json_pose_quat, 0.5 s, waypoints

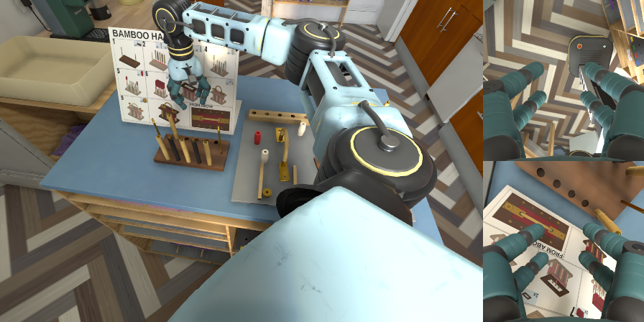R 545 -364 157, 2 1 -100, 45 89 2, 39, tips 18 -27 131, 19 28 131, -19 26 131, -19 -26 131. L 343 280 370, 0 0 -100, 0 -100 0, 40, tips 19 28 131, 19 -28 131, -19 -28 131, -19 28 131. Base. Head -51 54. Camera 100 -56 565, 37 -45 -81, -77 -63 0
{"right": {"position": [0.545, -0.364, 0.157], "rotation": [0.007, 0.230, 0.973, 0.006], "gripper": 0.039, "thumb": [0.018, -0.027, 0.131], "index": [0.019, 0.028, 0.131], "middle": [-0.019, 0.026, 0.131], "ring": [-0.019, -0.026, 0.131]}, "left": {"position": [0.343, 0.280, 0.370], "rotation": [0.000, 1.000, 0.001, 0.000], "gripper": 0.040, "thumb": [0.019, 0.028, 0.131], "index": [0.019, -0.028, 0.131], "middle": [-0.019, -0.028, 0.131], "ring": [-0.019, 0.028, 0.131]}, "base": [0.000, 0.000, 0.000], "head": [-0.883, 0.944]}

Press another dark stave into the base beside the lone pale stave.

{"right": {"position": [0.407, -0.515, 0.156], "rotation": [0.001, 0.230, 0.973, 0.000], "gripper": 0.041, "thumb": [0.018, -0.028, 0.132], "middle": [-0.019, 0.027, 0.131], "ring": [-0.019, -0.027, 0.131]}, "left": {"position": [0.343, 0.279, 0.370], "rotation": [-0.001, 1.000, 0.001, 0.000], "index": [0.019, -0.028, 0.132], "middle": [-0.019, -0.028, 0.132], "ring": [-0.019, 0.028, 0.132]}}
